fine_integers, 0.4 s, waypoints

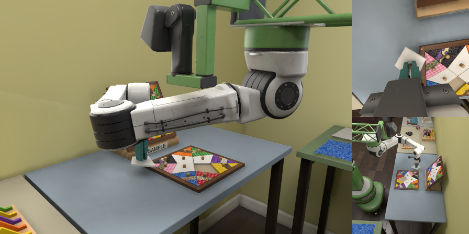R 753 66 903, 1 0 -100, 3 -100 0, 9. Base. Camera 41 627 1290, 67 -69 -26, -72 -70 0
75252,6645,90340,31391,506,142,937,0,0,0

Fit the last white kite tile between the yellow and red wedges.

65234,-4487,90377,31356,-414,34,0,1,-6,0
